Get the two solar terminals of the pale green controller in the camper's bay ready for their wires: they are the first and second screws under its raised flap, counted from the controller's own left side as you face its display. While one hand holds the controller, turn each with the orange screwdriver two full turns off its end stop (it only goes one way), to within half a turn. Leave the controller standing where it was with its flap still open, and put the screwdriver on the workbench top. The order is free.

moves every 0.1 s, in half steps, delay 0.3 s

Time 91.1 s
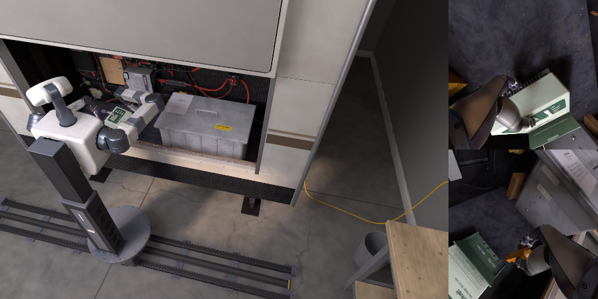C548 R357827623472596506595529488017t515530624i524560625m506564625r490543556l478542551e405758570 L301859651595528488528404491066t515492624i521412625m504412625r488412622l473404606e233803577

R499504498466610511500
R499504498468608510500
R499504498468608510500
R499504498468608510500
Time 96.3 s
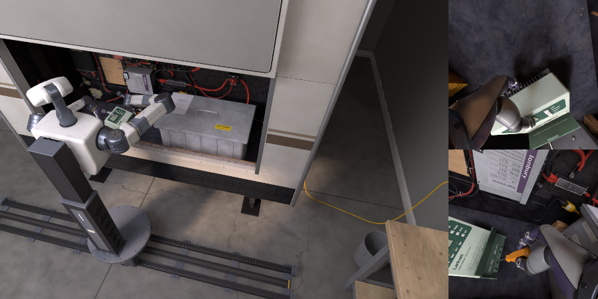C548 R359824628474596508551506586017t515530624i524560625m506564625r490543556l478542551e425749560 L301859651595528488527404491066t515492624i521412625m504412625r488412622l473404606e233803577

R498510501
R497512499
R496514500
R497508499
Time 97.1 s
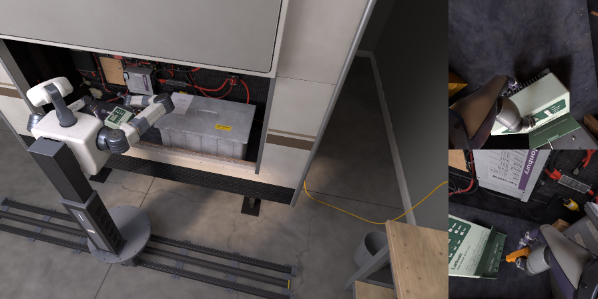C548 R358827629475597507551507586017t515530624i524560625m506564625r490543556l478542551e424751561 L301859651595528488527404491066t515492624i521412625m504412625r488412622l473404606e233803577

R499502498494522500500
R499502498481562505500
R497502499471594509500
R497502499467606508500
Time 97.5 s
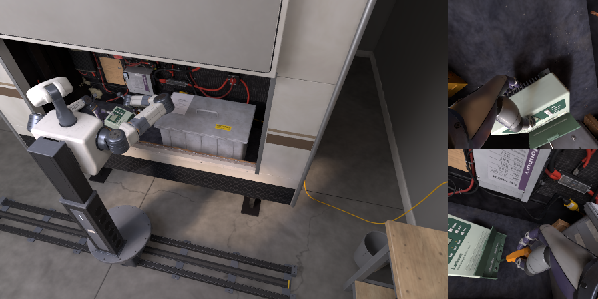C548 R358827629475597507552507585017t515530624i524560625m506564625r490543556l478542551e423751562 L301859651595528488528404491066t515493624i521412626m504412625r487412622l473404606e233803577

R499502496467608508500t503526490i498490497m499484493
R499502496467608508500
R499502496465610509500
R497502497466610511500
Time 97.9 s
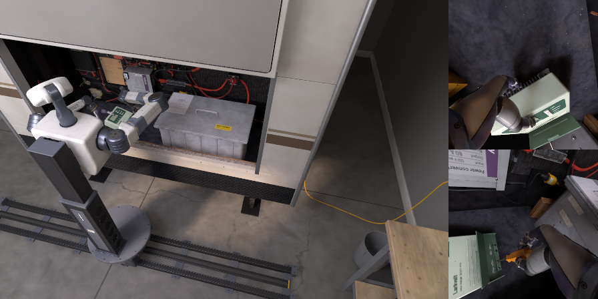C548 R358827629473596505590523536017t515530624i524560625m506564625r490543556l478542551e410754568 L301859651595528488527404491066t515493624i521412626m504412625r487412622l473404606e233803577

R497502499468608510500
R499502498468608510500
R499502498466608511500
R499502498466610511500t503525491
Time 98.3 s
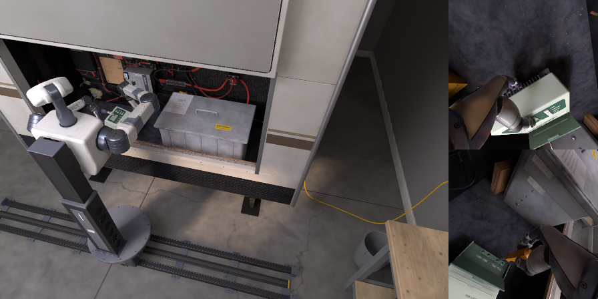C548 R358827629470595504587529460017t515530624i524560625m505564625r490543556l478542551e397760572 L301859651595528488527404491066t515493624i521412626m504412625r487412622l473404606e233803577

R499502498468608510500
R499502498468608510500
R501504497466610511500
R502504499466610511500
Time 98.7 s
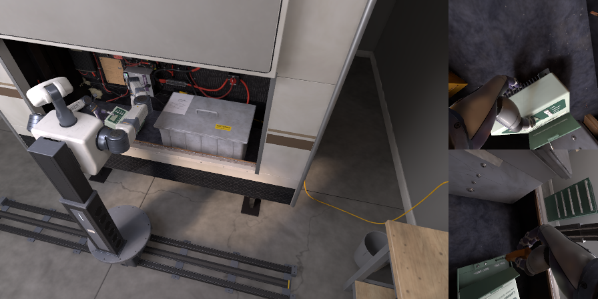C548 R358827629467594506533517407017t515530624i524560625m505564625r490543556l478542551e388766573 L301859651595528488527404491066t515493624i521412626m504412625r487412622l473404606e233803577

R504504499466610511500t502524491m500485493
R501504497468608510500
R501504497468610510500
R501502497468610510500
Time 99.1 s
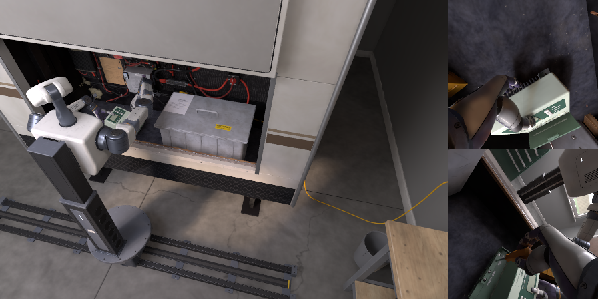C548 R358827629467594509460495409017t516530624i524560625m505563625r490543556l478542551e398772570 L301859651595528488527404491066t515493624i521412626m504412625r487412622l473404606e233803577

R501502497466612513500 Lt499461491r501506500
R501504497468610512500
R501502497475586512500
R499502496486548508500
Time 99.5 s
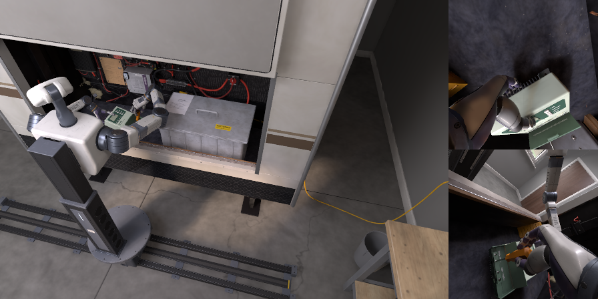C548 R358827629470595512410476464017t515530624i524560625m505563625r490543556l478542551e421780557 L301859651595529488528404491066t515493624i521412626m504412625r487412622l473404606e233803577

hold
hold
hold
R503490497
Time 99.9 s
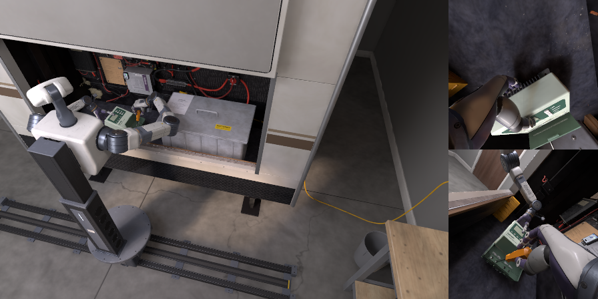C548 R358827629471595513406469514017t515530624i524560625m505564625r490543556l478542551e431782550 L301859650595529488528404491066t515493624i521412626m504412625r488412622l473404606e233803577

R507478495503492501500t501524491
R506478498512458498500
R502490499523420493500
R498496501531398490500
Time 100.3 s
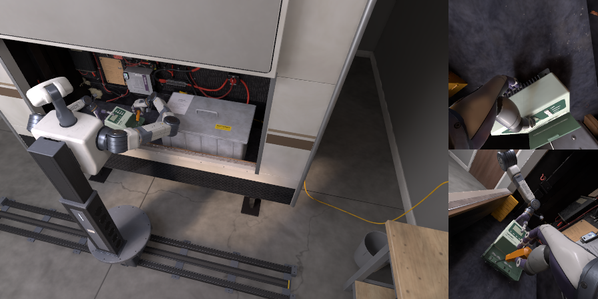C548 R359826628471595512406469514017t516530624i524560625m505563625r490543556l478542551e431781549 L301859651595529488528404491066t515493624i521412626m504412625r488412622l473404606e233803577

R496498501533392492500
R497496499533390492500
R499496498532390490500
R499496498532392490500
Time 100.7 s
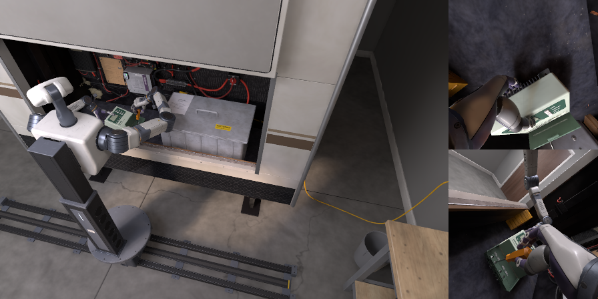C548 R359824628469594512412476459017t516530624i524560625m505563625r490543556l478542551e416777562 L301859651595529488528404491066t515493624i521412626m504412625r488412622l473404606e233803577

R499496498532392490500
R499496498532392488500
R502496499534390487500
R502496499534392489500
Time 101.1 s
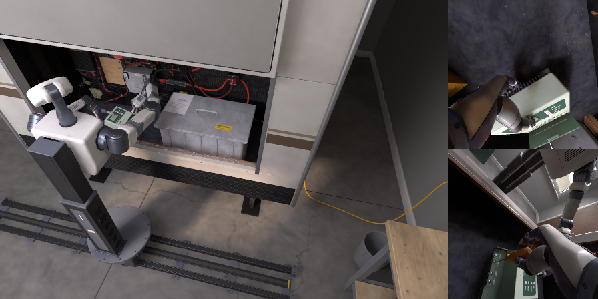C548 R359824628466594509464496407017t516530624i524560625m505563625r490543556l478542551e394769572 L301859651595529488528404491066t515493624i521412626m504412625r488412622l473404606e233803577

R501498497534390489500
R501498497532392490500t500524491
R499498498532392490500
R500496500532394490500
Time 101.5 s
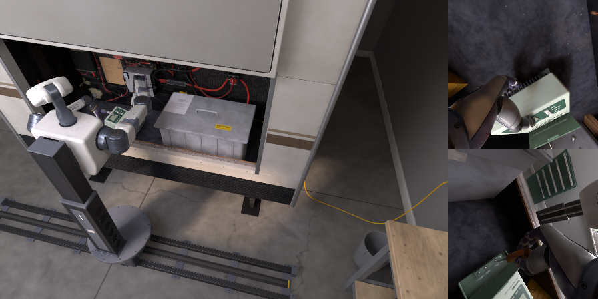C548 R359824628467594506538519409017t516530624i524560625m505563625r490543556l478542551e392763573 L301859651595528488528404491066t515493624i521412626m504412625r488412622l473404606e233803577

R499498498532394490500
R501498497532392490500
R501498497533392492500
R499498498533394492500
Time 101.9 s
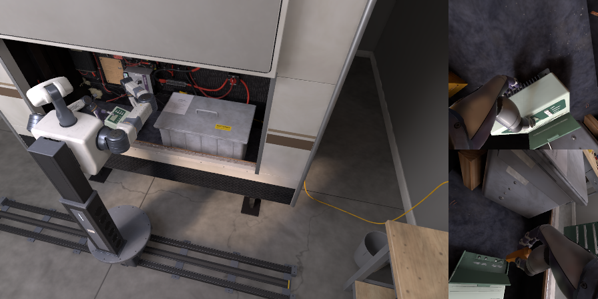C548 R359824628471595504589529466017t515530624i524560625m505564625r490543556l478542551e402757571 L301859651595529488528404491066t515493624i521412626m504412625r488412622l473404606e233803577

R499498498531396492500
R499498498532394490500
R500496500531400492500
R501498497519434495500
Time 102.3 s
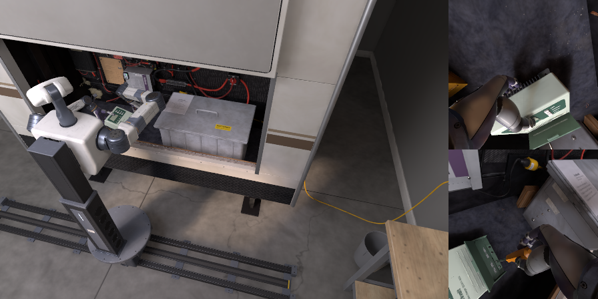C548 R359824628474596505588522543017t515530624i524560625m505564625r490543556l478542551e416752566 L301859651595529488528404491066t515493624i521412626m504412625r488412622l473404606e233803577

R501498497508474499500
R500498500503496501500
hold
Li499525498l501501500
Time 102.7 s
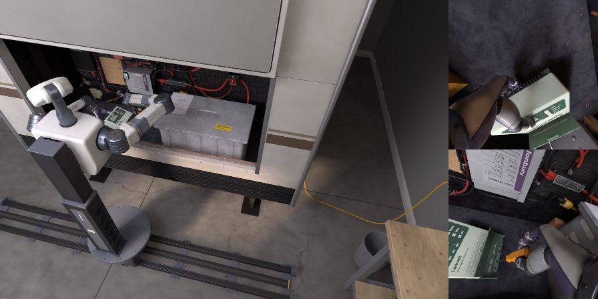C548 R359824628475597507551507586017t515530624i524560625m505564625r490543556l478542551e425751560 L301859651595529488528404491066t515493624i521412626m504412625r488412622l473404606e233803577

R499500498503500501500
R497500499504498500500
R497504497504496500500
R497506499
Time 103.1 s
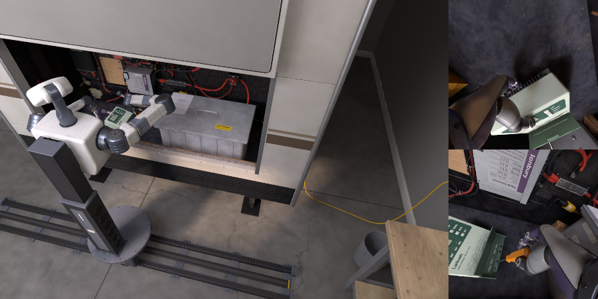C548 R359824629475597507550507586017t515530624i524560625m505564625r490543556l478542551e426751560 L301859651595529488528404491066t515493624i521412626m504412625r488412622l474404606e233803577

R497510499
R496514500e493504505
R496512500e493502505
Rt499524491m500486494e495502504
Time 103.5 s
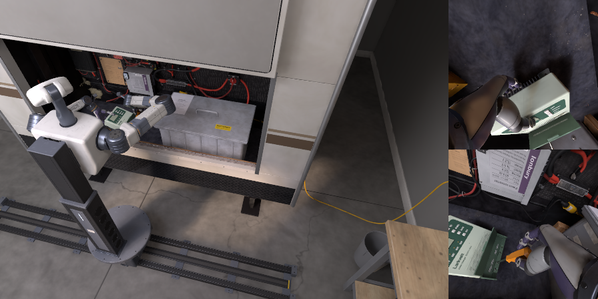C548 R358825629474596509549505587017t515530624i524560625m505564625r490543556l478542551e426752560 L301859651595529488528404491066t515493624i521412626m504412625r488412622l474404606e233803577

R499502498
hold
hold
R499502498487542505500 Ll499501501
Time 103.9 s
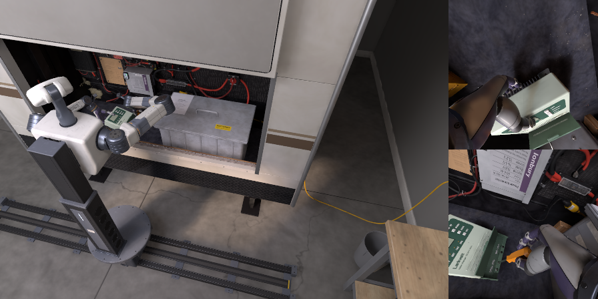C548 R357827629474596509549505587017t514530624i524560625m506564625r490543556l478542551e425752561 L301859651595529488528404491066t515493624i521412626m504412625r488412622l474404606e233803577

R499502498473582508500
R497502499468606510500
R499502498468608510500 Ll500499500
R499502496468608510500t504524492
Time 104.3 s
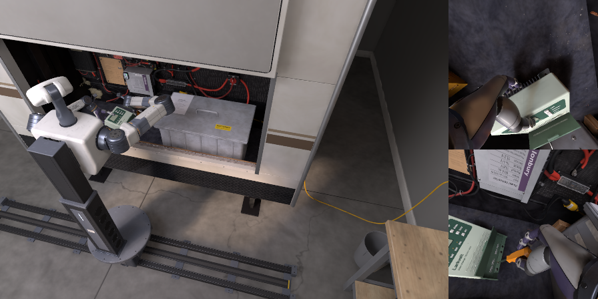C548 R358827629474596508563510577017t513530624i524559625m506564625r490543556l478542551e420753564 L301859651595529488528404491066t515492624i521412626m504411625r488411622l473404606e233803577

R499502496466610511500
R499502496466610511500
R499502496466608511500 Ll500501501
R499502496466608511500
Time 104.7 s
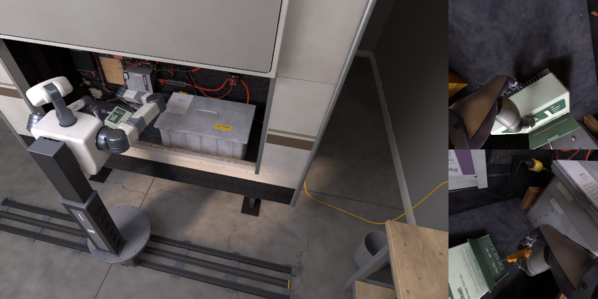C548 R358827629472596507596527511017t512530624i524559625m506564625r490543556l478542551e406758570 L301859651595529488528404491066t515492624i521412626m504411625r488411622l473403606e233803577

R499502496466608511500
R499502496466608511500 Li500526497l500499499
R499502498468608510500
R499502498468608510500t505523492i498492497 Ll499510504
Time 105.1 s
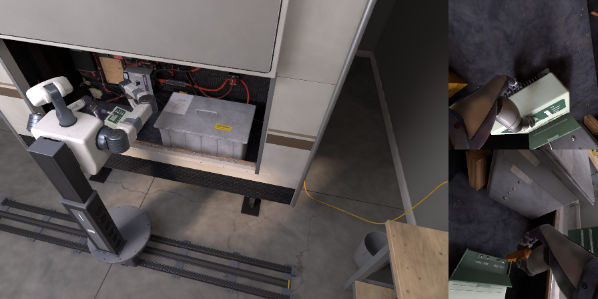C548 R358827628470595506573527437017t513529624i524559625m506564625r490543556l478542551e394763573 L301859651595529488528404491066t515492624i521411626m504411625r488411622l473404606e233803577

R499502496466610511500e501516497 Ll499512504
R501502497466610511500 Ll500509503
R504502499468610510500t504524492i498491497 Ll500505502
R501502497468608512500t504525491
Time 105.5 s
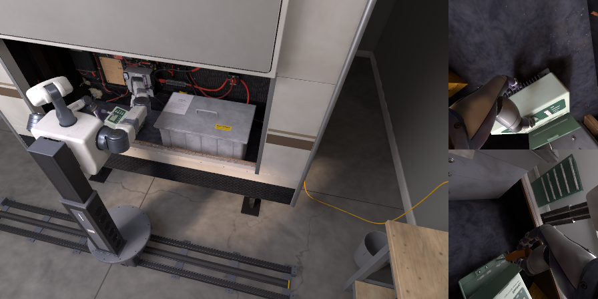C548 R357827628469595507508510401017t513529624i523559625m506564625r490543556l478542551e388767573 L301859651595529488528404491066t515492624i521412626m504411625r488411622l472406607e233803577

R501502497468608512500
R501502497466610513500 Li499525498l501501500
R501502497466610513500
R501502497468610512500i498489496m500485493e605542421
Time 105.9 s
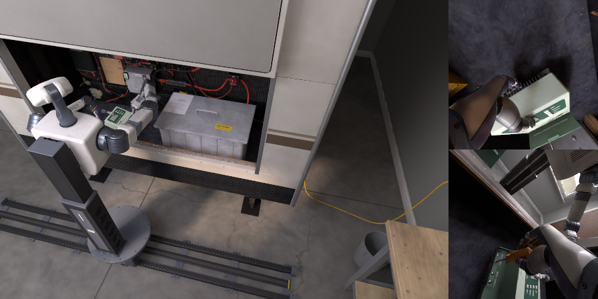C548 R358827628469595510438488422017t514530624i523560625m506564625r490543556l478542551e407774567 L301859651595529488528404491066t515493624i521412626m504412625r488412622l472406607e233803577

R501502497470602511500
R500502496480568510500
R499502496492530507500
R497500499
